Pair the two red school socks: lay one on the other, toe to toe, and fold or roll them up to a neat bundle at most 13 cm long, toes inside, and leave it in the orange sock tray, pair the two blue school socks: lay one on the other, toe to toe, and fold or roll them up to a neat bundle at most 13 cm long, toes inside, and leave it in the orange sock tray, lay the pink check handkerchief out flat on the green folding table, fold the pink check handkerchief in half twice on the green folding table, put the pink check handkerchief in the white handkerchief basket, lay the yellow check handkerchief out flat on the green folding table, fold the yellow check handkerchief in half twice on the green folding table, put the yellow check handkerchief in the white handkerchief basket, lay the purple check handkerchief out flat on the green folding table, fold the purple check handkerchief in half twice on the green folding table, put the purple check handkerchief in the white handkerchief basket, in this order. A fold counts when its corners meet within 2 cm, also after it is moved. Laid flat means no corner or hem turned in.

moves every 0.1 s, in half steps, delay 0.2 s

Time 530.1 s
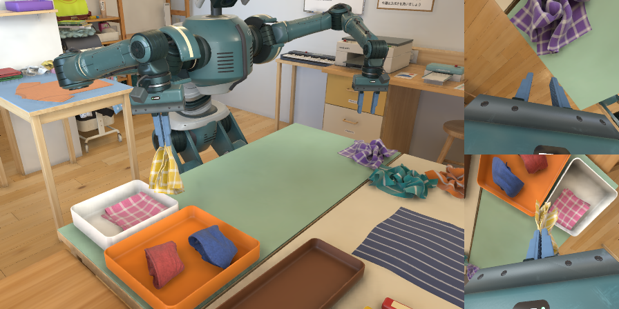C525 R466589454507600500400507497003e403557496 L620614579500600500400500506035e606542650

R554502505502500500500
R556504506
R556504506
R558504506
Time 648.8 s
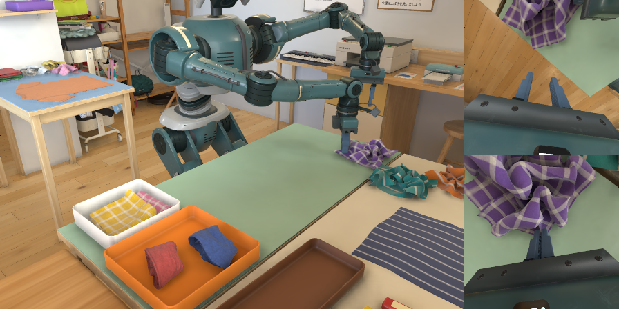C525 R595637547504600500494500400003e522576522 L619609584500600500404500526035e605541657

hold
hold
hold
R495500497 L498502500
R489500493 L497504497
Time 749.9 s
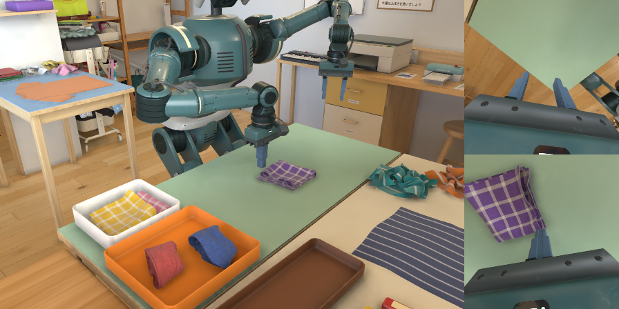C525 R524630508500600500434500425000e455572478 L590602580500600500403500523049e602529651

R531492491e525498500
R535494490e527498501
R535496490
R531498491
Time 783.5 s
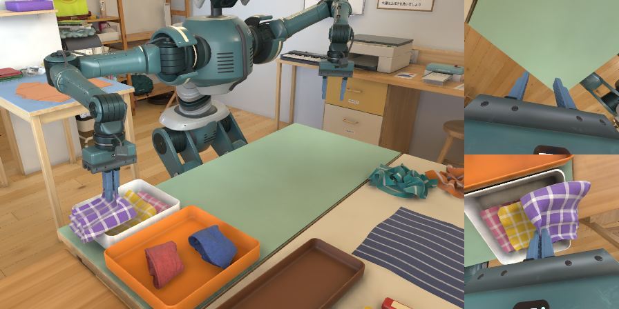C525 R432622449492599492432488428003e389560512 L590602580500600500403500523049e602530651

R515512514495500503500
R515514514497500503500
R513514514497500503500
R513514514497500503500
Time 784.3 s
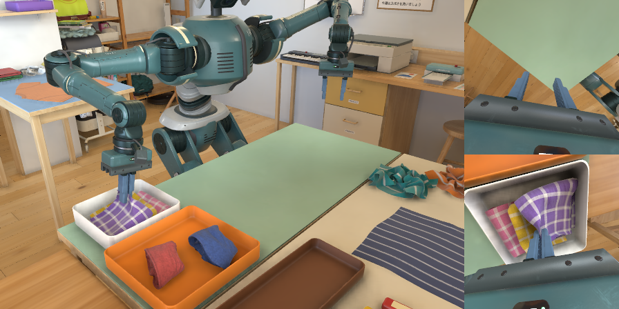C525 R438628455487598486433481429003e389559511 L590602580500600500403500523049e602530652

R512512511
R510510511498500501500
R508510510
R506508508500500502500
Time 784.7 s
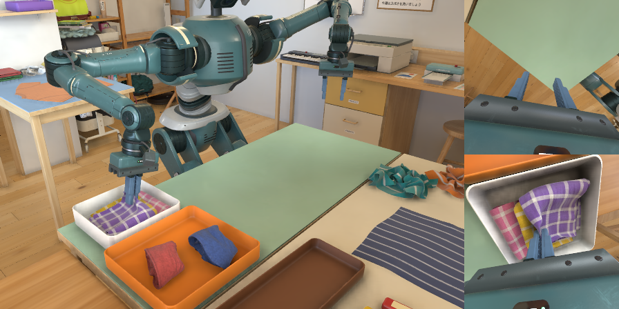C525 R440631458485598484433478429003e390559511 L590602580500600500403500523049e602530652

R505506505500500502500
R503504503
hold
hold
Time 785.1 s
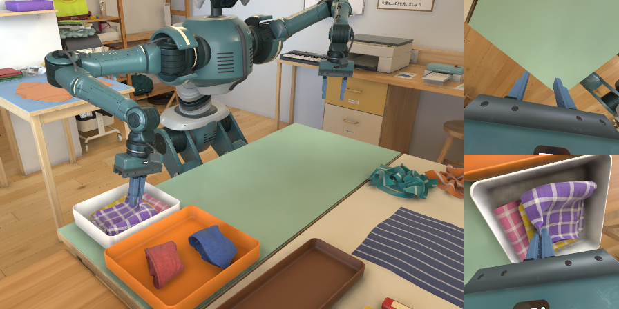C525 R442632460484597483433476429003e390559510 L590602580500600500403500523049e602530652

hold
R502498500502500499510
R503498503505500495509
R503498503506500493500
R503500505506500493506
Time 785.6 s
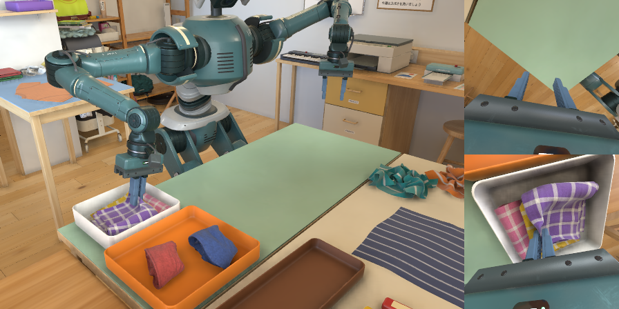C525 R442632460485598484433478429009e390559509 L590602580500600500403500523049e602530652

R505500505506500493500
R505500503508500494509
R503498503508500494500
R503498503505500495500
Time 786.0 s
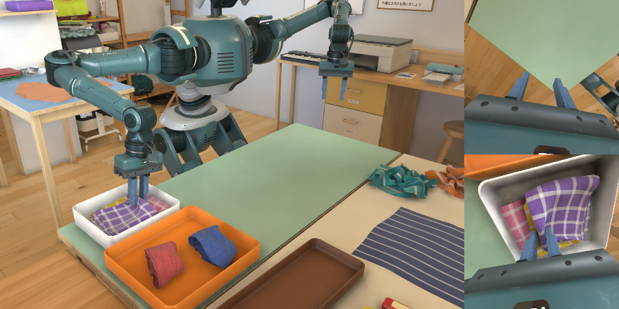C525 R443632461490599489432485428022e390559510 L590602580500600500403500523049e602530652

R501500502503500497500
hold
hold
hold
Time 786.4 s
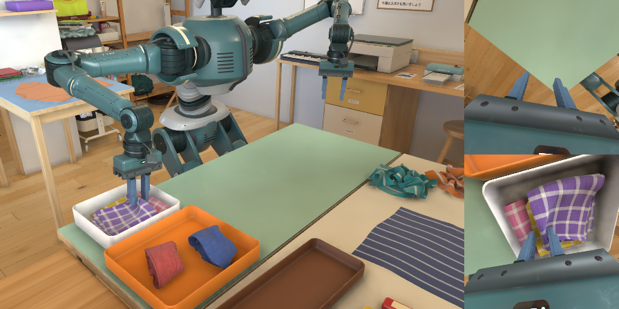C525 R443632462493599492432490427025e390559510 L590602580500600500403500523049e602530652

R500498500502502499500
R500496500505502495500e495506503
R500494500505500495500
R500496500505500495500
R500498498505500495500
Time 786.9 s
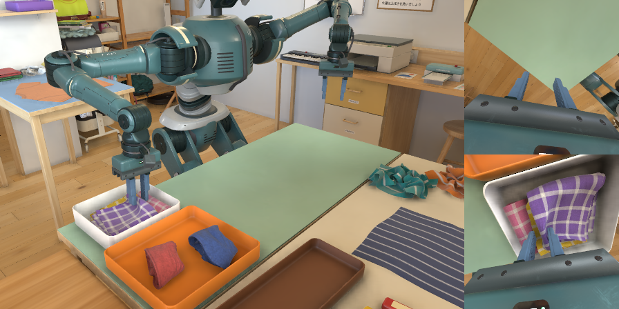C525 R443632462494600494431492428025e389559511 L590602580500600500403500523049e602530652

R499498498505500495485
R497498497503500495500
R495500497503500497500
R497500497502500499500
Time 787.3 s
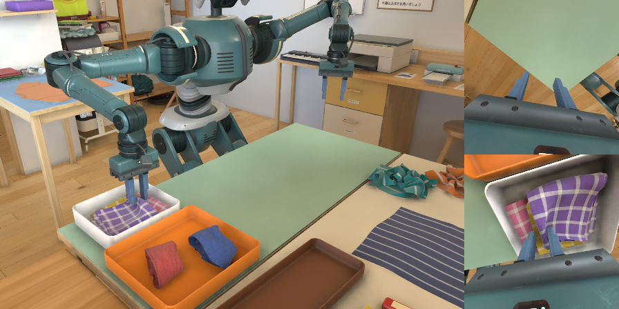C525 R443631461498600499431498427019e389560511 L590602580500600500403500523049e602530652

R498500500502500499497
R500500500500500500500
hold
hold
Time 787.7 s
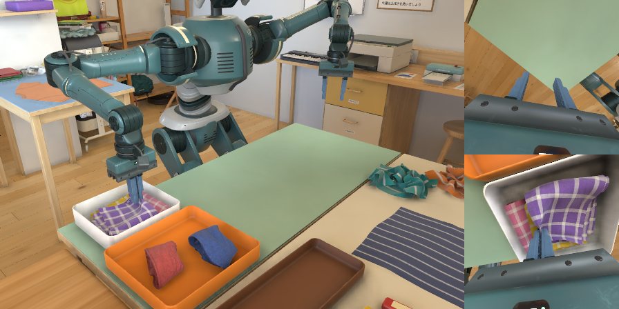C525 R443631461500600501431500427003e389560511 L590602580500600500403500523049e602530652

hold
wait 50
R499500498500498500500
R499500498500496500500
R499502498500494500500
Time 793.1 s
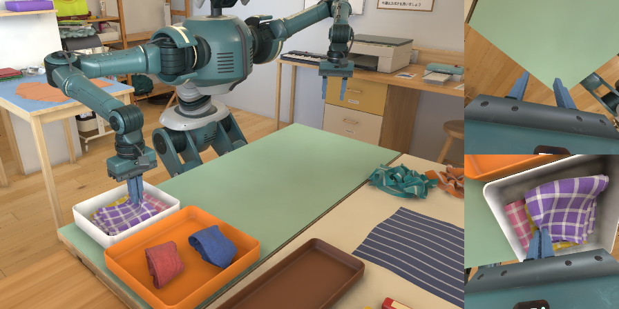C525 R443631461500600500431500427003e389560511 L590602580500600500403500523049e602530652

R497502495500494500500
R495502495500494500500
R495500495500492500500
R497500495500492500500
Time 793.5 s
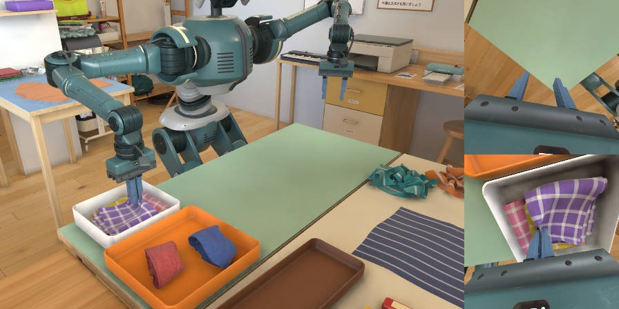C525 R442631460500600500434500425003e389560511 L590602580500600500403500523049e602530652

R497502495500492500500
R497502495500492500500
R497502495500494500500
R497500495500496500500
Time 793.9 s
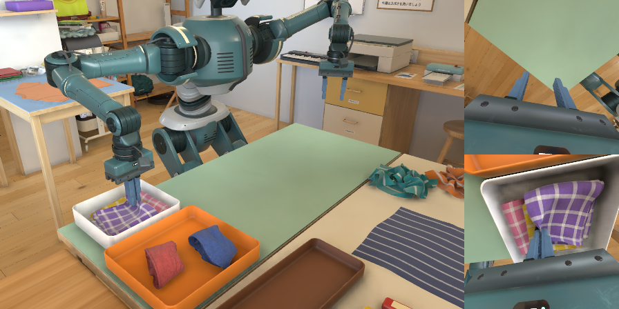C525 R442631459500600500438500422003e389559511 L590602580500600500403500523049e602530652

R497500497500496500500
hold
hold
hold
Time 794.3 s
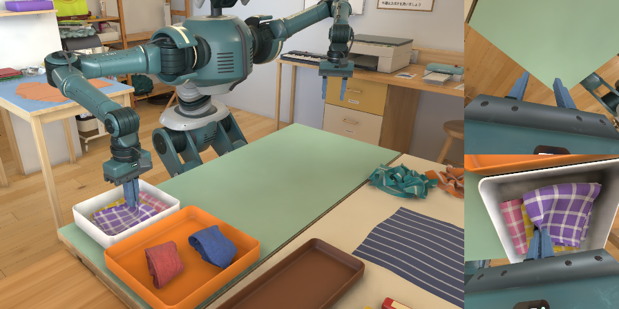C525 R441632458500600500442500419003e390559510 L590602580500600500403500523049e602530652

R500500498500498500500
R501500496500496500500
R501500496500494500500
R501502496500494500500
R501500494500494500500
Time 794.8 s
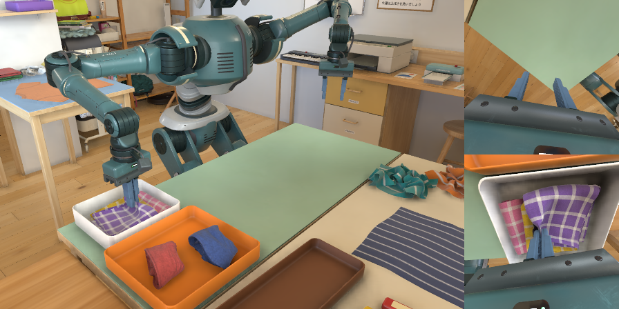C525 R441632458500600500444500417003e390559510 L590602580500600500403500523049e602530652

R501500494500494500500
R501500494500494500500
R500500494500494500500
R500500494500494500500
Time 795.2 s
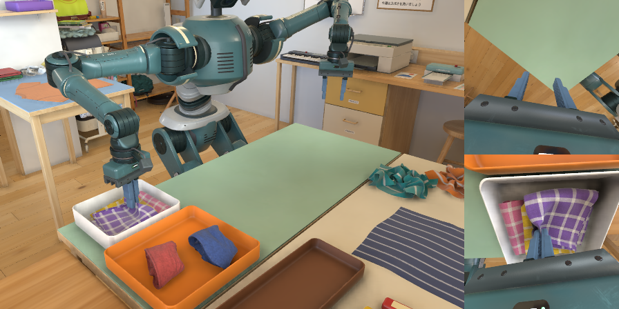C525 R441632457500600500447500415003e390559509 L590602580500600500403500523049e602530652

R501500494500494500500
R501500496500494500500
R501500496
hold
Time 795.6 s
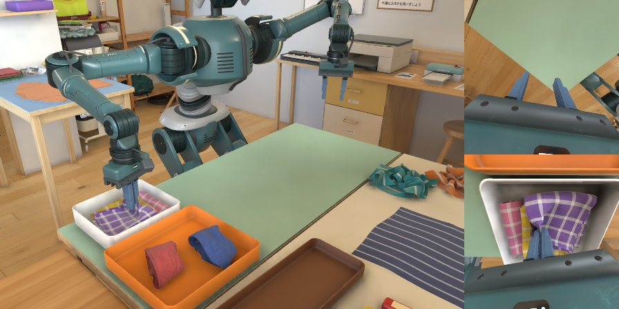C525 R441632455500600500451500413003e391559509 L590602580500600500403500523049e602530652

hold
hold
R501500502500500500506
R501500502500500500511
R502498500
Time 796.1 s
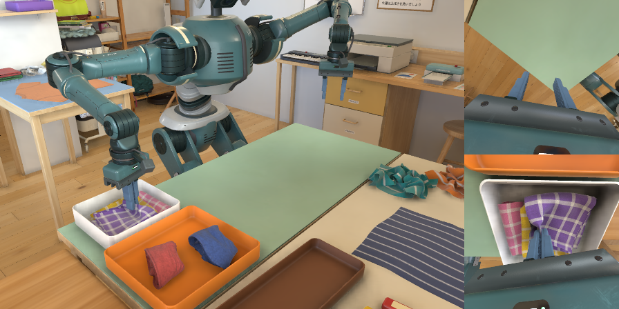C525 R441632455500600500452500412003e391559508 L590602580500600500403500523049e602530652

R502498500500500500507
R503498503
R503498503
R502496500
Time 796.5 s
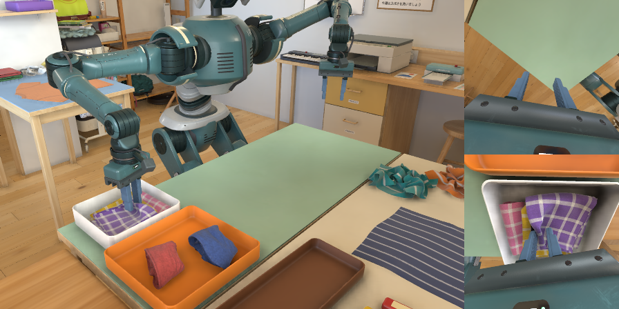C525 R442631455500600500452500412020e391559508 L590602580500600500403500523049e602530652

R500492500500502500500
R500488500500504500500
R500486500500506500503
R500486500500508500500
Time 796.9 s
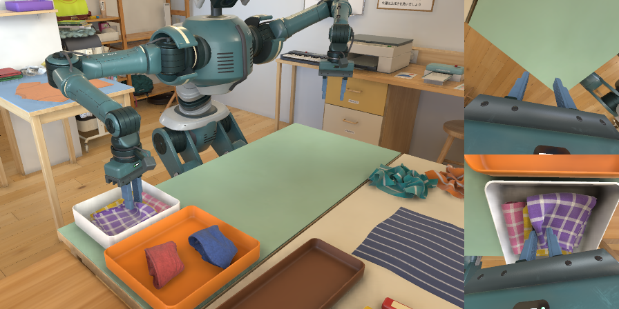C525 R442630456500600500451500413020e391559508 L590602580500600500403500523049e602530652

R500486500500508500500
R498484500500508500500
R499484498500510500500
R496488499500516498500e495506503
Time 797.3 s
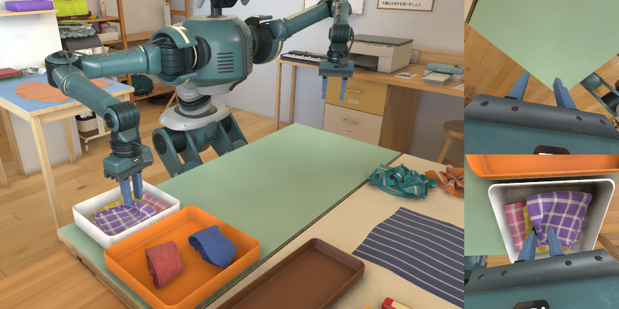C525 R442627456500600500447500415023e391559509 L590602580500600500403500523049e602530652

R496492499499522498500e492506506
R492494498499530498500e494502509
R490494498499536498500e494500509
R486496497499538498500e493500513
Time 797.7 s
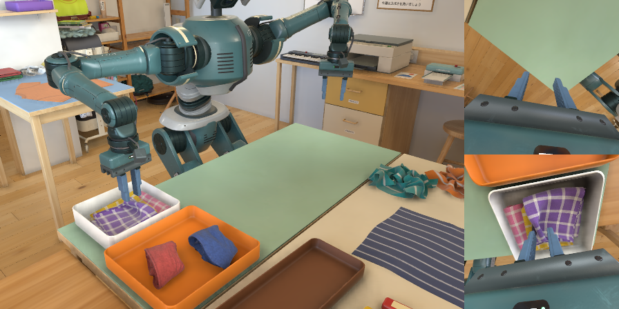C525 R441624455501600500435500424023e390560510 L590602580500600500403500523049e602530652

R483496496499538496500e490500514
R481496495499538496500e490502514
R481496495499538496503e490502514
R478496497499538498500e490500516
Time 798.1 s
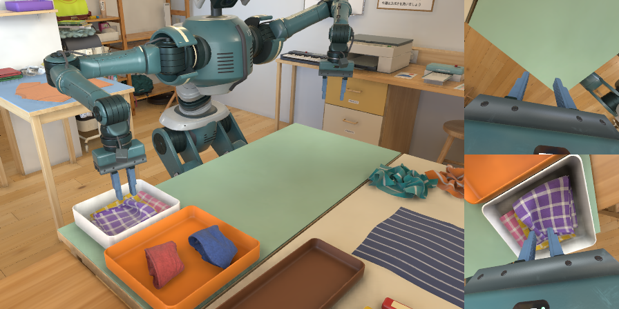C525 R438623454504600498416502445023e388560512 L590602580500600500403500523049e602530652

R478498497499538498500e490500516
R480498497499538496500e493504519
R480500497499538496500
R482500498499538496500
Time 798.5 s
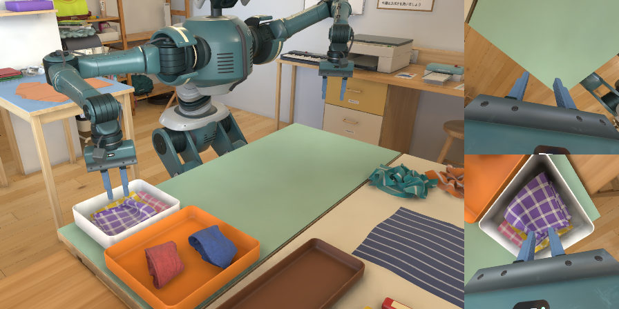C525 R433623454505600496404504471026e386560516 L590602580500600500403500523049e602530652

R482500499499538496500
R484500500500538494500
R485502500501536494500
R485504500501536494500
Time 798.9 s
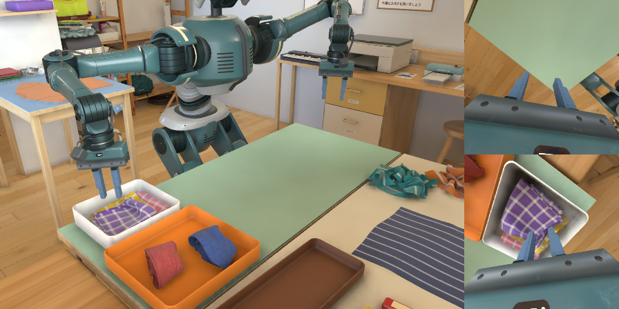C525 R429623453508599494400508500026e384560519 L590602580500600500403500523049e602530652

R485506500500536494500e494508517
R485506500500536492500e494510515
R487506501500536492500e494508515
R487508501500534494500
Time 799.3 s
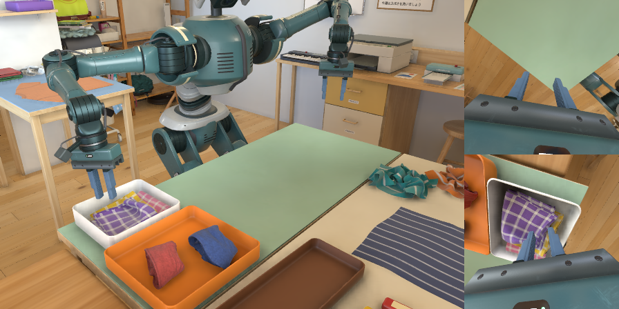C525 R427624453510599492404512524026e383561522 L590602580500600500403500523049e602530652

R487508501500532494500
R489508501501530494500
R491508502501526494500
R491506502499522496500
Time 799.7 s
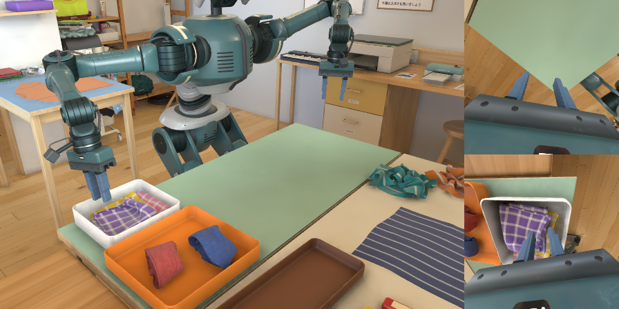C525 R424625453514598489416518550026e382562526 L590602580500600500403500523049e602529651

R491506502499520496500
R494506500500516498500
R496504501500512498500
R498502501500506498500
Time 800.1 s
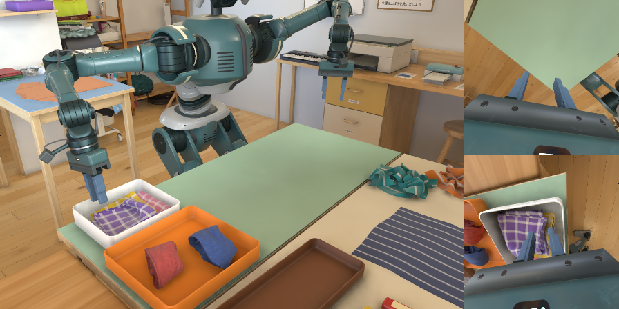C525 R422627454515598486426521564026e381562528 L590602580500600500403500523049e602529651

hold
hold
R502500499498504500500
R502500499496510499500
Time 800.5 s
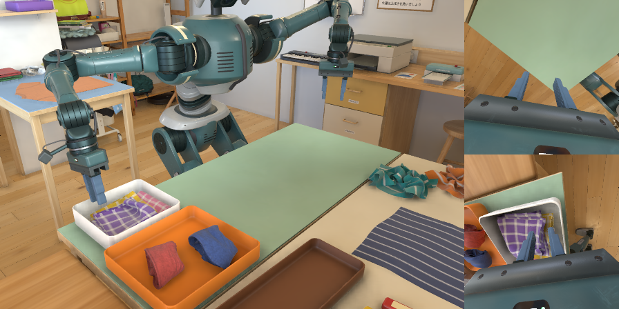C525 R421627454516598486429521567026e380562529 L590602580500600500403500523049e602529651

R500500500495514497500
R502502500493516494497e497510514
R502502499493518494500
R503502497491520496500
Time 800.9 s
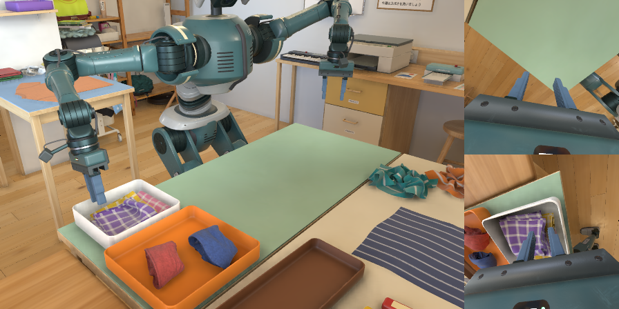C525 R422627454516597482435524572026e380562530 L590602580500600500403500523049e602529651

R502504499491522496500
R502506499491524494500
R500506498491524494500
R500506498489522493497e495510521
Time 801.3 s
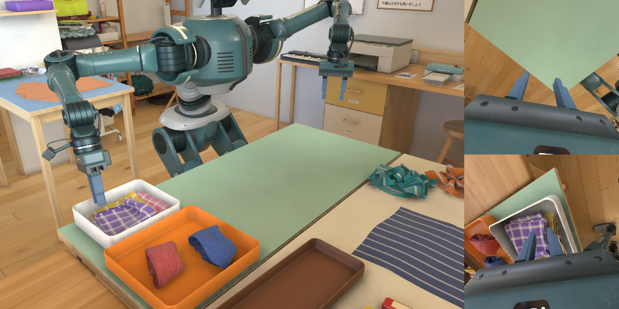C525 R422628453516595474446531578023e379563534 L590602580500600500403500523049e602529651

R500508498489522493500
R500508498491522494500
R500506498495514497500
R498510500496508499500
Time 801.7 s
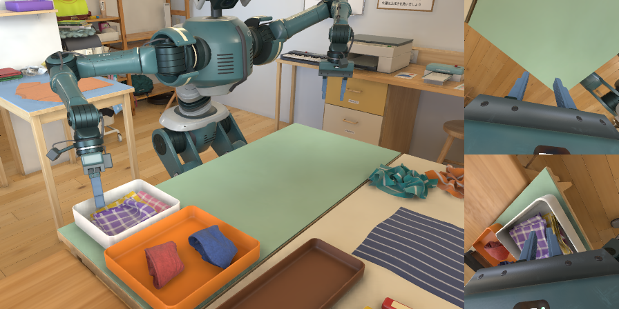C525 R422630453516592463464540584020e378565538 L590602580500600500403500523049e602530652

R500512500498504500500
R500512500
R500512500
R500512500
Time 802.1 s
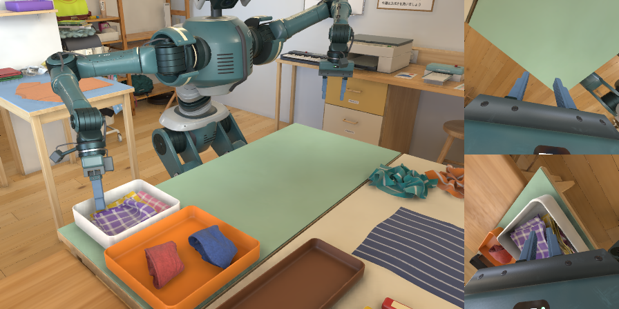C525 R422632453515591460470542585020e378565539 L590602580500600500403500523049e602530652

R500510500
R500508500
hold
hold
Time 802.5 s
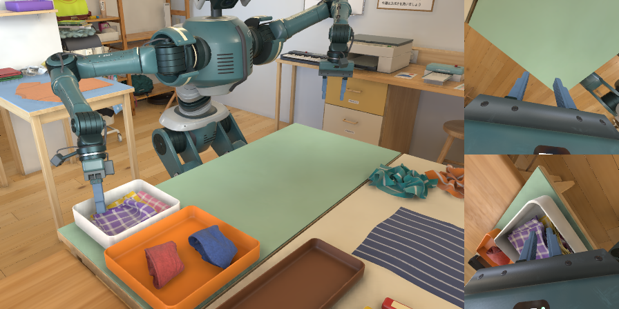C525 R422634453515591460470542585020e378565538 L590602580500600500403500523049e602530652

hold
R500500498500500500497
R501502496500500500494
hold
R501502496500500500497
hold
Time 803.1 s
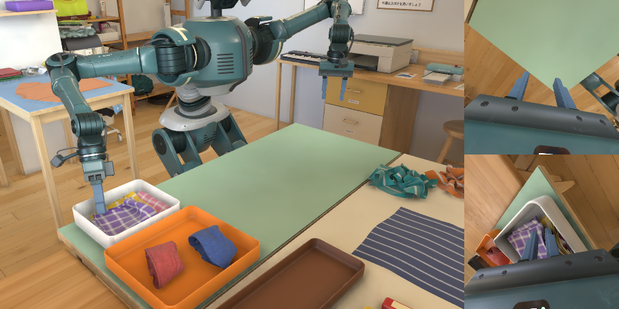C525 R422635452515591460470542585014e378565537 L590602580500600500403500523049e602530652

R501500496
R501500496
R503502497500500500489
Re502510499
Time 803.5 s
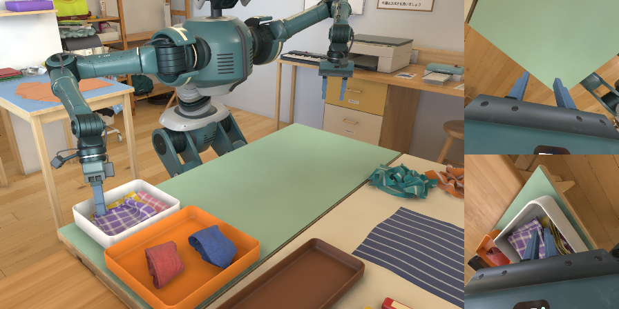C525 R423635452515591460470542585011e378565537 L590602580500600500403500523049e602530652

R500502502
hold
hold
hold
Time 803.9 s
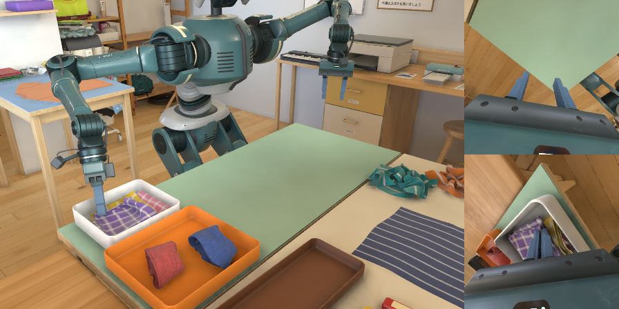C525 R423635451515591460470542585003e379566536 L590602580500600500403500523049e602529651

hold
R499496498
R497492495
R498494493500496500500
R498498493500494500500
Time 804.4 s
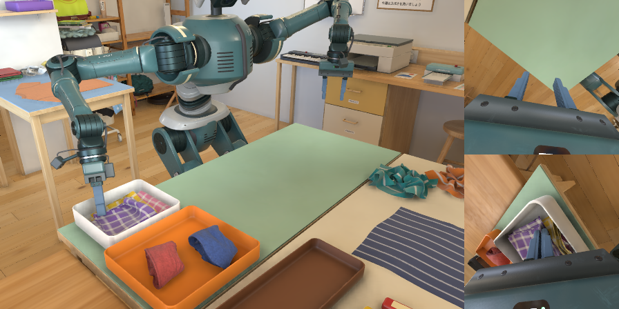C525 R423635451515591460470542585003e378566537 L590602580500600500403500523049e602529651

R497498495500492500500
R497498495500490500500
R497500495500490500500
R497500495500490500500
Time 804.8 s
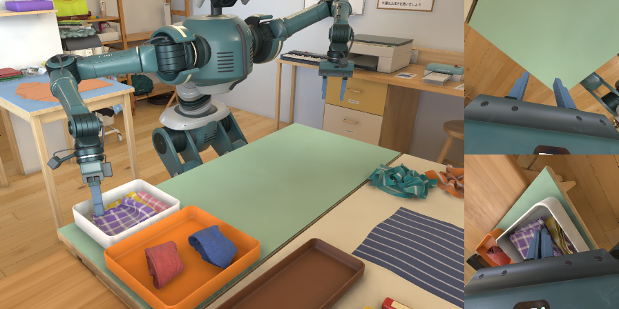C525 R422634450516591461466542584003e379566536 L590602580500600500403500523049e602529651

R497500497500490500500
R497498497500490500500
R497500495500490500500
R497502495500490500500
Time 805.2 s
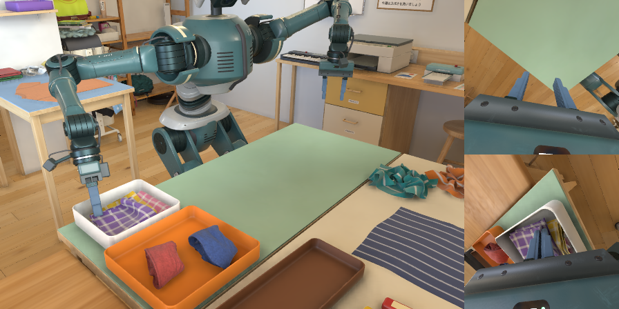C525 R422634449519591463460542581003e379566536 L590602580500600500403500523049e602529651

R497502495500492500500
R497504495500492500500
R497504497500492500500
R499504498
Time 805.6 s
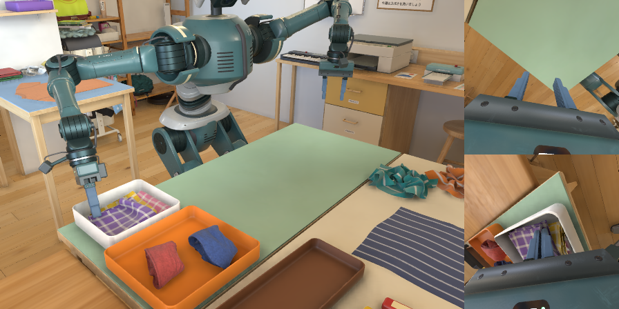C525 R421634448522591464455542579003e379566535 L590602580500600500403500523049e602529651

R500502498500498500500
R500500500
hold
hold
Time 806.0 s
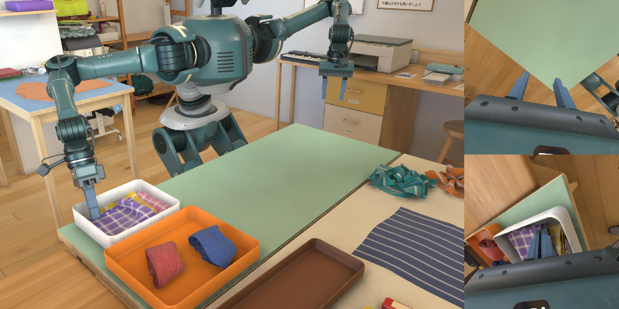C525 R420635448523591465452542577003e379566534 L590602580500600500403500523049e602529651

R500502500
R500504500
R500504500
R500504500500500500510
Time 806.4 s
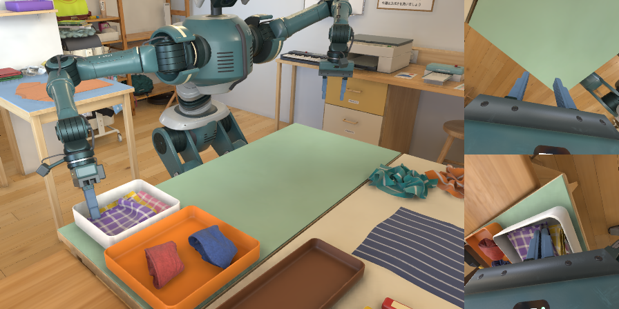C525 R420635448523591465451542577003e379566534 L590602580500600500403500523049e602529651

R500502500500500500506
R500500500500500500505
R500498502
R499498504500500500510
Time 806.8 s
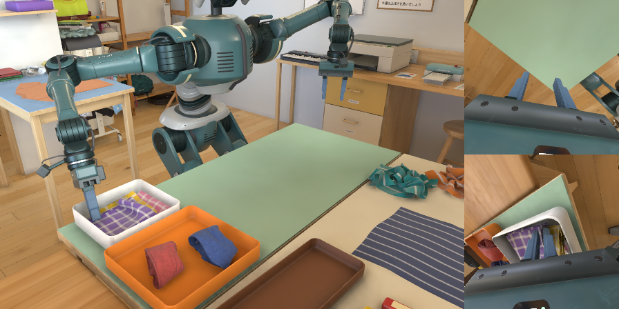C525 R420636448523591465451542577007e379566534 L590602580500600500403500523049e602529651

R499496504
R497496503500500500505
R497496503
R498494501
